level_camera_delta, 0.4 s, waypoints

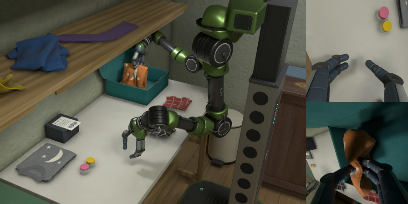R -74 891 1966, -24 88 -40, 46 47 75, 0, tips 0 -7 142, 12 9 145, -12 7 144. L -70 957 1263, -30 96 -2, -66 -19 73, 39, tips 0 29 146, 12 -28 147, -12 -28 147. Base. Camera 1040, 1 49 87, 100 -3 0

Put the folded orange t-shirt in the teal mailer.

R518551538516498492500t500515493i500487494m500489495 L500500500500500500499t500499500i500501500m500501500 B500500500
